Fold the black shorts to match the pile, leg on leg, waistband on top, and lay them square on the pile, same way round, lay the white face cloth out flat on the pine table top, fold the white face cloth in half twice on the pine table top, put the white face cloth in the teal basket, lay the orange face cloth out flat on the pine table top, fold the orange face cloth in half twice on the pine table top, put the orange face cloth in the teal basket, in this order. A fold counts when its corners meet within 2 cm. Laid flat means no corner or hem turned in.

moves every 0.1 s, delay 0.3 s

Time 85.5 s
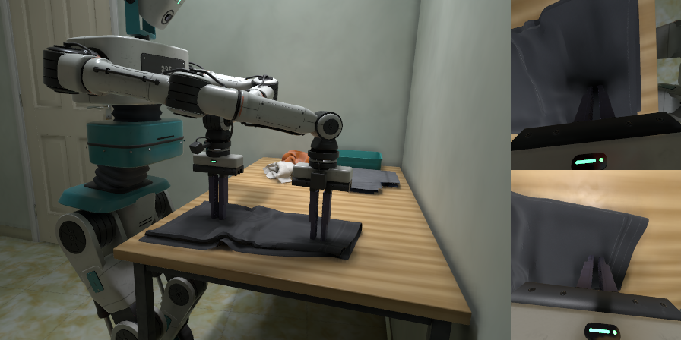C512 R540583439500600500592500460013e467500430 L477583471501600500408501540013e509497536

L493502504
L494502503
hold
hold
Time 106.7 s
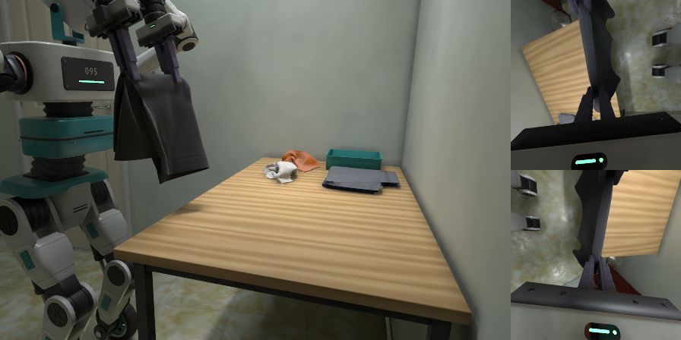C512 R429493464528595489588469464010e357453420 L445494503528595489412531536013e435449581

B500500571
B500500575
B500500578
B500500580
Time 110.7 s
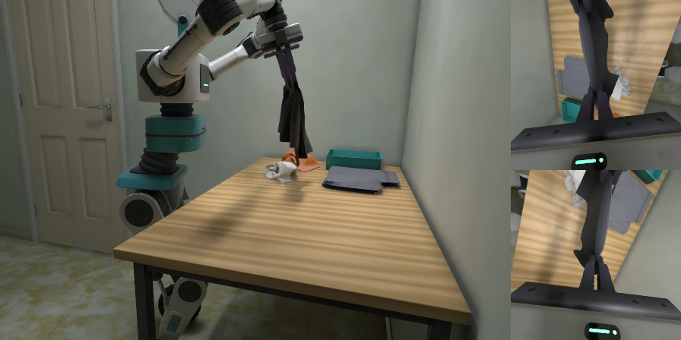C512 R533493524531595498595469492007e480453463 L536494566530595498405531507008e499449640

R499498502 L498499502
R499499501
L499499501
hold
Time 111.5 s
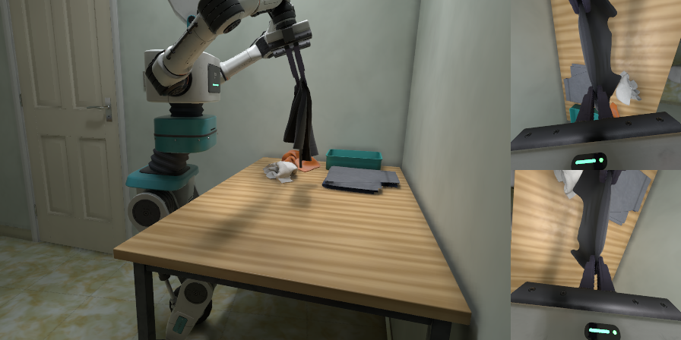C512 R537493517530595496594469486007e481453458 L543494559531595496406531513008e514449634

hold
hold
hold
hold
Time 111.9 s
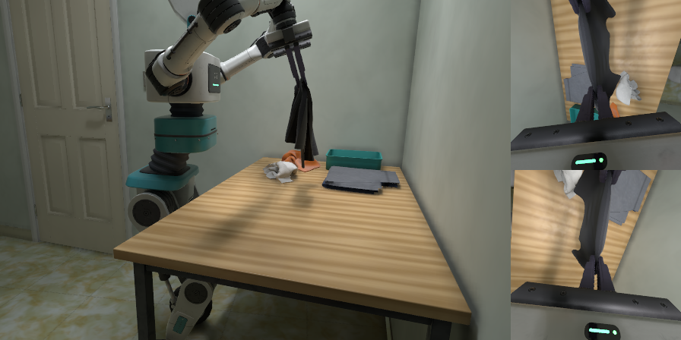C512 R537493517530595496594469486007e481453458 L543494559531595496406531513008e514449634

hold
hold
hold
hold
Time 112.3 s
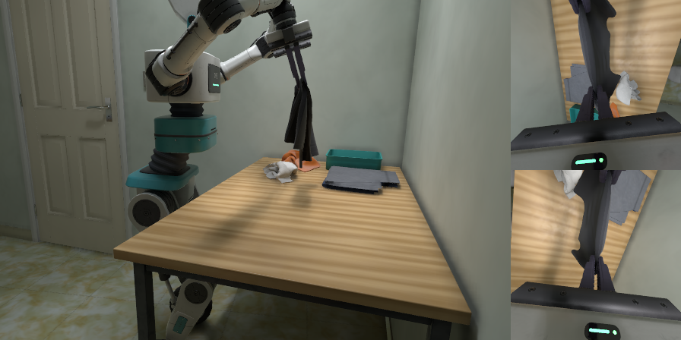C512 R537493517530595496594469486007e481453458 L543494559531595496406531513008e514449634

hold
hold
hold
hold
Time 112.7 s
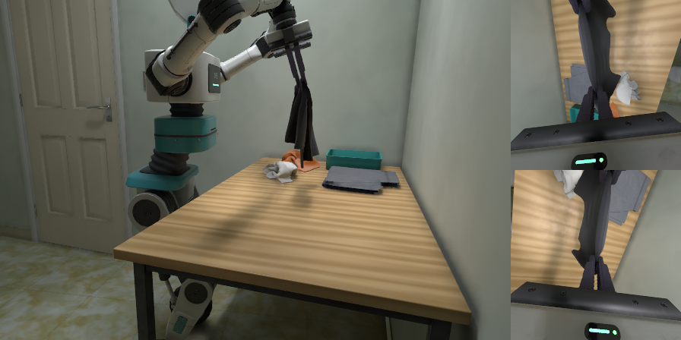C512 R537493517530595496594469486007e481453458 L543494559531595496406531513008e514449634

hold
hold
R504500503500500499500 L505500503500500499500
R510500506500501498500 L511500506500501498500
R517501510499501496500 L518500510499501496500
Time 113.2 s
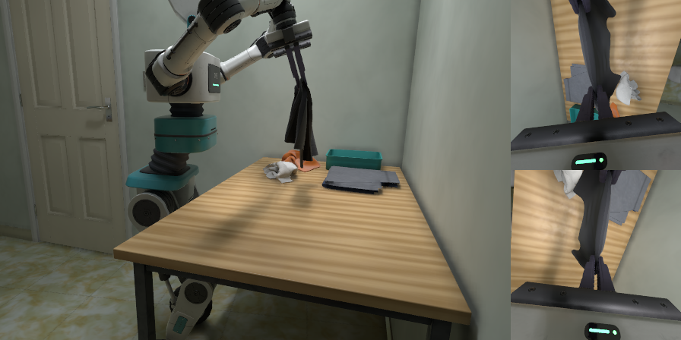C512 R537493517530595496594469486007e481453458 L543494559531595496406531513008e514449634

R522501513499502494500 L525501513499501494500
R527502515499502493500 L530501515499502493500
R532502517499502492500 L534501517499502492500
R533502518498502492500 L537501518499502492500
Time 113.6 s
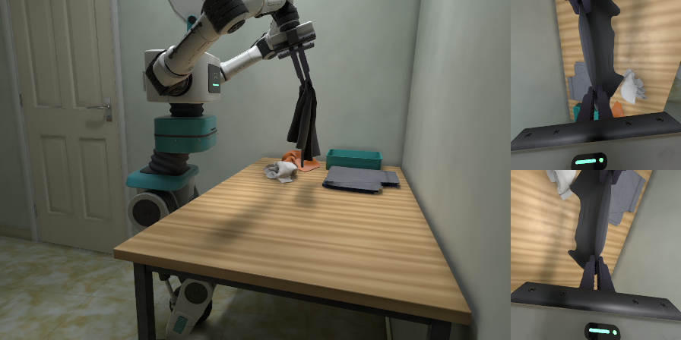C512 R543494520534594495593465486007e483452461 L549494562534594495407535514008e514450636

R533502518498502492500 L537502518498502492500e500507519
R534502518499502491500 L537502517498502491500e499507519
R534503517499502491500 L536502516499502491500e500510516
R534503516499502491500 L537502516499502492500e500510515
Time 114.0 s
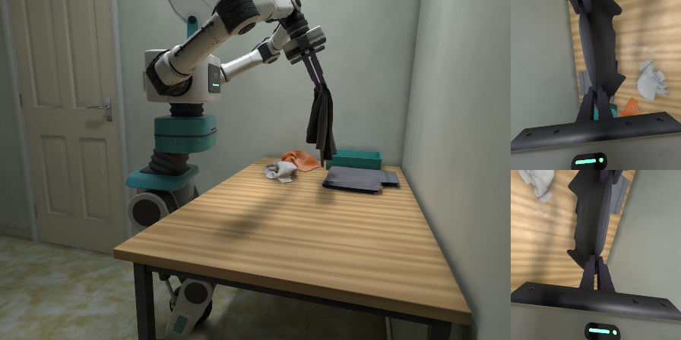C512 R556495528544589491588455484007e490452469 L564495569544589492412545516008e515454643

R535503517499502491500 L537502516498502492500
R534502517499502491500 L537502517498502491500
R534503517498501491500 L537503517498502491500
R534503517498501491500 L536503516498502491500
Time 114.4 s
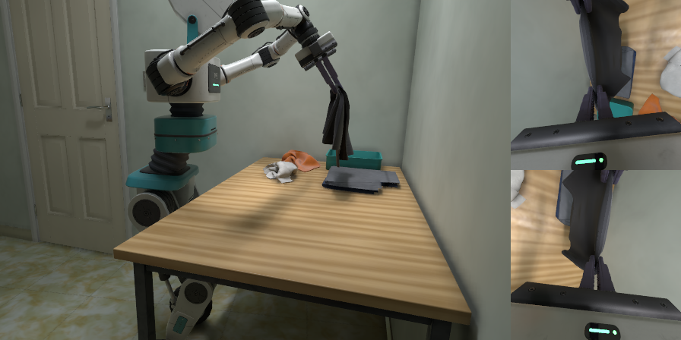C512 R571496535554583488581445482007e496452478 L581496576554583488418555518008e515458650

R534504517498502491500 L536503516498502491500
R534504517498502490500 L536504517498502491500
R534504516498501490500 L537504516498501490500e499510509
R535504514498501490500 L537504514498501490500
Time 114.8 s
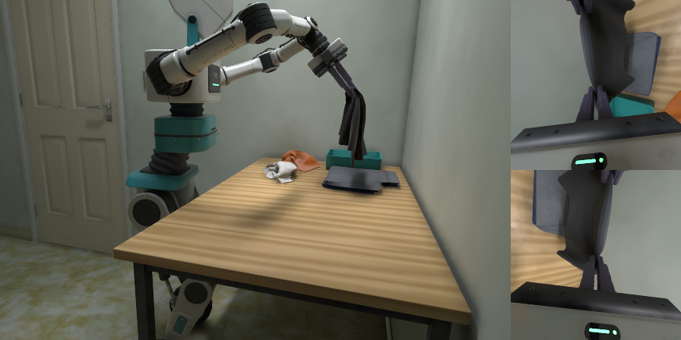C512 R586498542563576484574435482007e502454489 L597498583563576484426565518008e516463656

R536504512498502490500 L537504512498502491500
R536505510498502490500 L538505510497502491500
R537506508497501490500 L539506507497501490500
R537507505497501489500 L538507504497501489500
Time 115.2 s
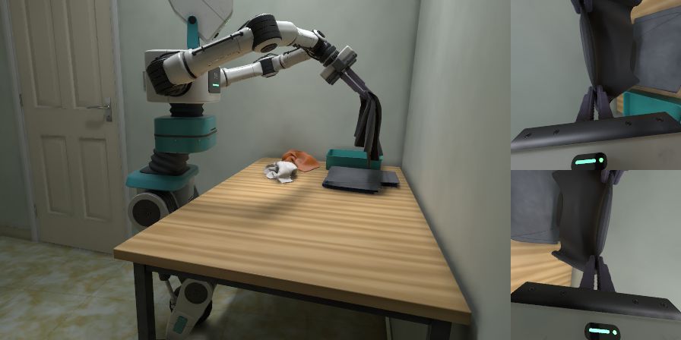C512 R602500549572566480564425482007e506458501 L613500589572566480436575518008e516468659

R537508502497501489500 L537507502497501489500
R534508501497501490500 L534507500497501490500
R528506500498501491500 L529506499498501491500
R520504499498500493500 L521504498498501493500
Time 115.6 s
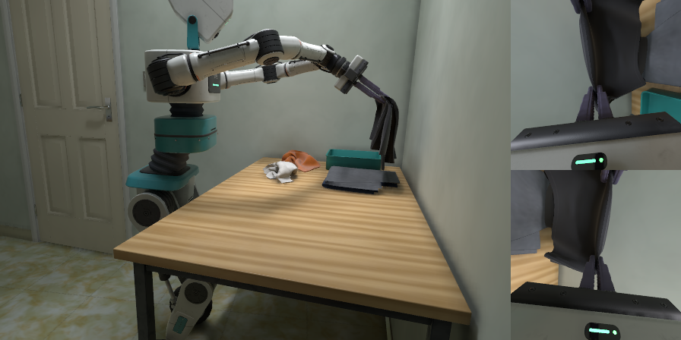C512 R618503552580555476552416484007e509465514 L630504592580555476447584516008e519476657

R514502498499500495500 L513502498499500495500
R507501498 L506500499
R502500499
L500499500
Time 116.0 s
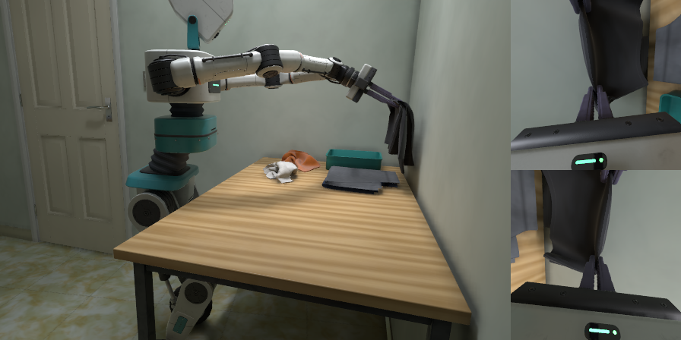C512 R628506552585545473543411487007e510474525 L641506592585545473457589514008e521482652

hold
hold
hold
hold
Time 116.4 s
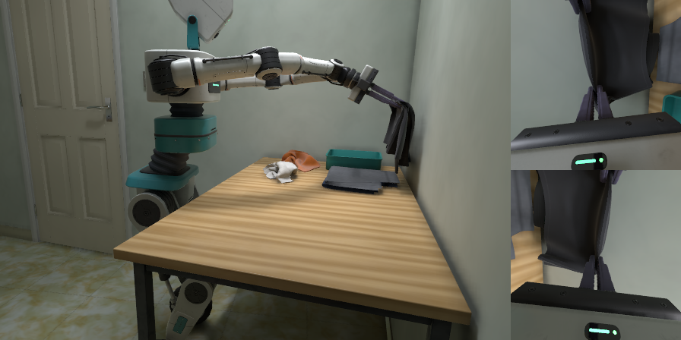C512 R630507551586544473542410486007e510476527 L642507592586544473458590514008e521482650

hold
hold
hold
hold
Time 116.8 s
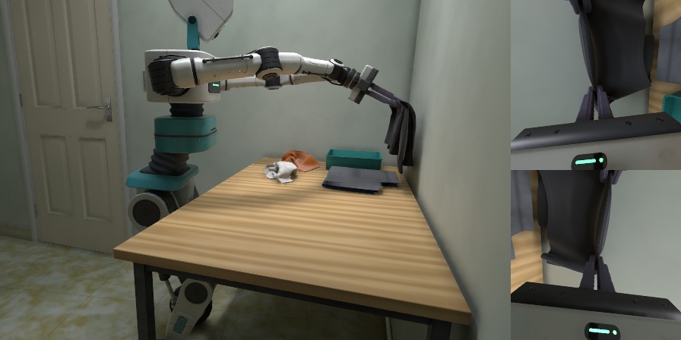C512 R630506551586544473542410486007e510476527 L642507592586544473458590514008e521482650

hold
hold
hold
hold
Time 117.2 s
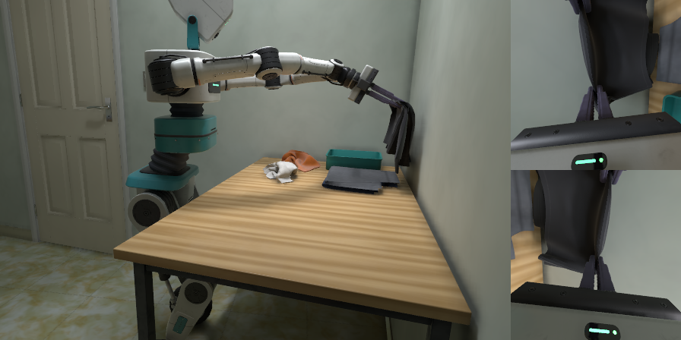C512 R630506551586544473542410486007e510476527 L642507592586544473458590514008e521482650

hold
hold
hold
hold
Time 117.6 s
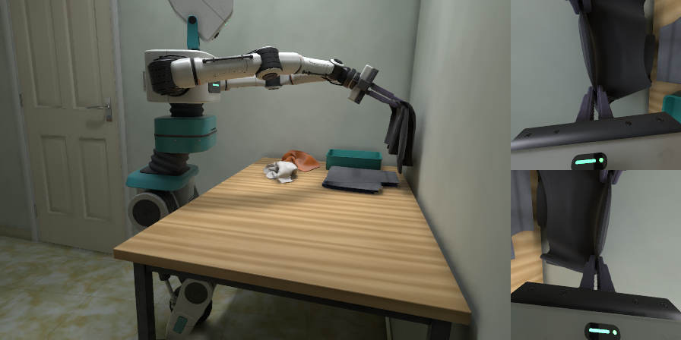C512 R630506551586544473542410486007e510476527 L642507592586544473458590514008e521482650

hold
hold
hold
hold
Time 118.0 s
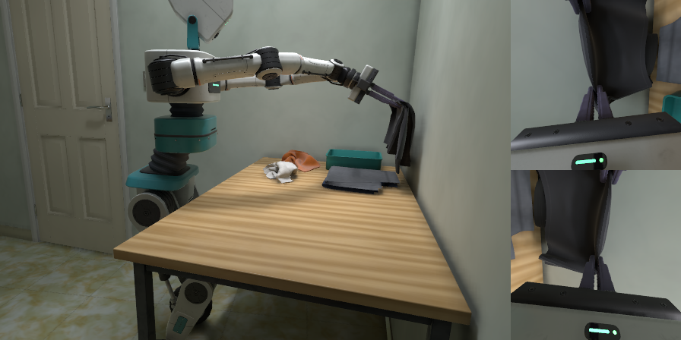C512 R630506551586544473542410486007e510476527 L642507592586544473458590514008e521482650

R503501499499500497500 L503500499499500497500e499499501
R506502498498500495500 L506502498498500495500
R509505498498500493500 L510504498497500493500
R511507497497500491500 L511507497497500491500
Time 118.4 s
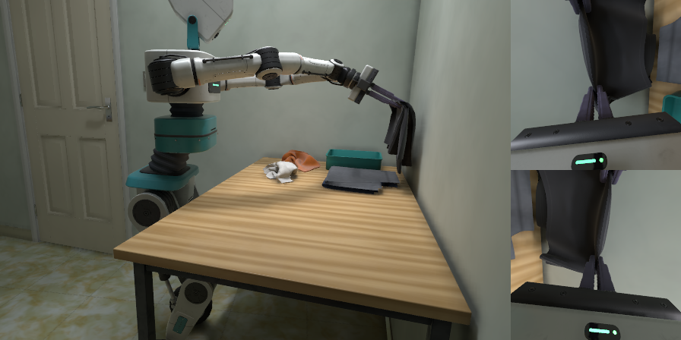C512 R630506551586544473541410486007e510476527 L642507591586544473459590514008e521482650

R509512497497500490500 L509511497497500490500
R506516497497500491500 L506516498497500491500
R502520499498500495500 L503519499499500494500
R500521501 L500521500500500498500
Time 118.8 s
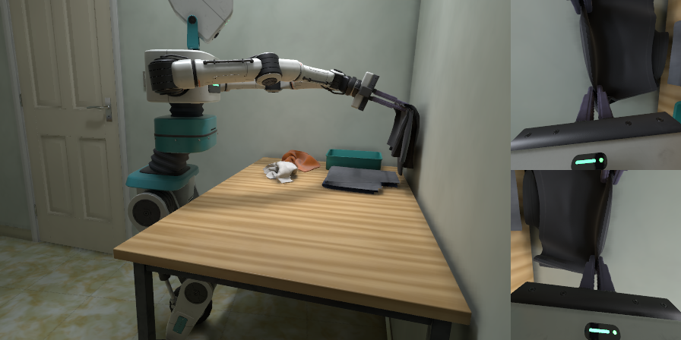C512 R634509550590533472531406490007e510480528 L646509590590533472469594510008e522486649

R498522501500500500500 L499522501
R498522500501500501500 L498523501500500501500
R496523500501500503500 L496523501501500503500
R494522501501500504500 L494521502501500505500
